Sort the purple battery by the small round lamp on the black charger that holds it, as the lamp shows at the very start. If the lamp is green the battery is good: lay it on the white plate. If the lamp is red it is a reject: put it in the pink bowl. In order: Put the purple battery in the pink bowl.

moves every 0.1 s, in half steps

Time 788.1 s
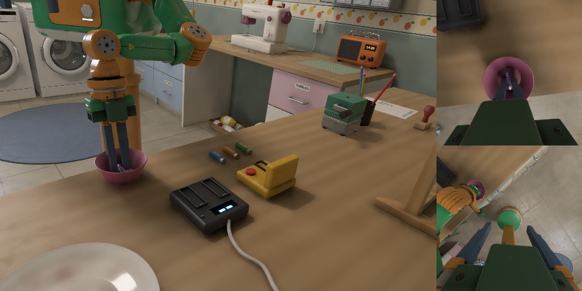C527 R416514398500600499400500510080e374465426 L459582378510599488422500438012e489526421

hold
L499500502500500500512
hold
hold
hold
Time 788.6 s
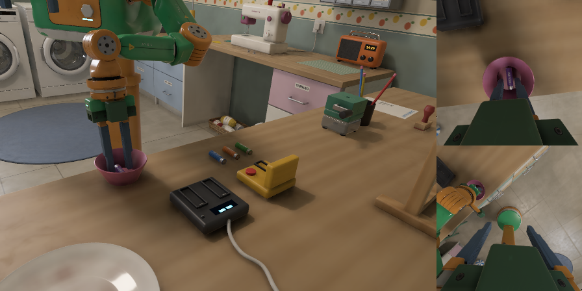C527 R416514398500600499400500510080e374465426 L459583378510599488422500438024e489526421

L499492502
L501480504
L501456504
L499430504
L498410509e510454481
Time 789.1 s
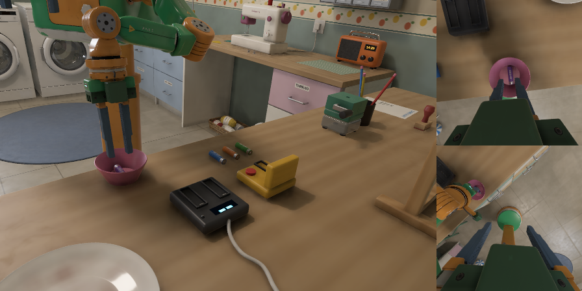C527 R416514398500600499400500510080e374465426 L460571378510599487421500438024e490523420

L499402513e513434478
L500402515502500500516e514428482
L501408518e511428487
L501424518502498500540e508436492
L500446515502498500540e505456497
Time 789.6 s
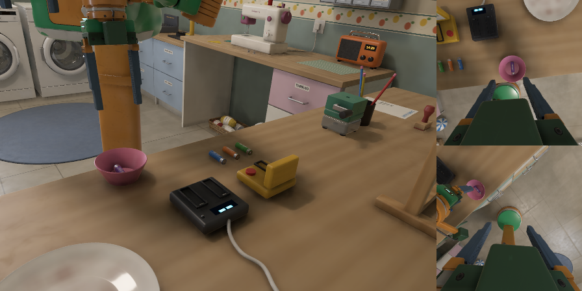C527 R416514398500600500400500510080e374465426 L460548382510599487421500438072e494506417

L501468510e501470498
Le500484498
L499496502
hold
hold
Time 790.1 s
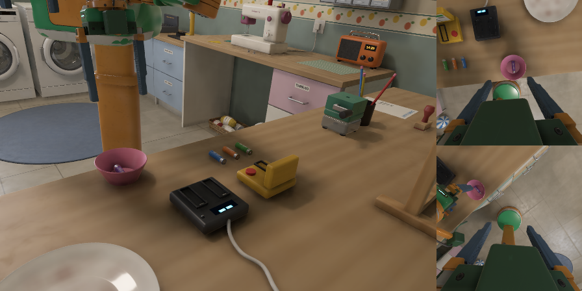C527 R416514398500600499400500510080e374465426 L460546383510599488422500438080e494502417

hold
hold
hold
hold
hold
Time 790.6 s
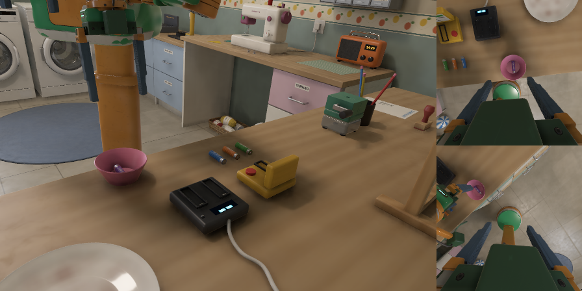C527 R416514398500600499400500510080e374465426 L460546383510599488422500438080e494502417

hold
hold
hold
hold
hold
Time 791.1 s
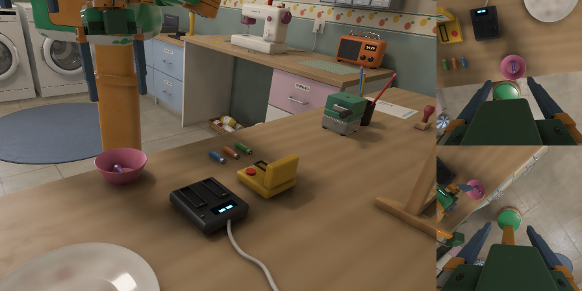C527 R416514398500600499400500510080e374465426 L460546383510599488422500438080e494502417

hold
hold
hold
hold
hold
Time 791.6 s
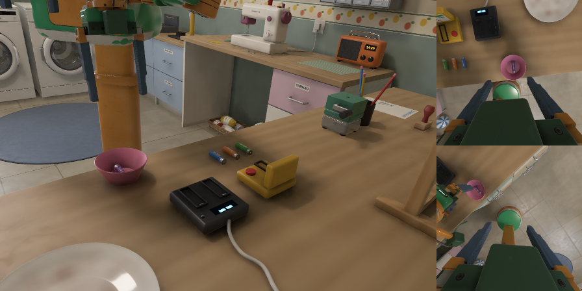C527 R416514398500600499400500510080e374465426 L460546383510599488422500438080e494502417

done
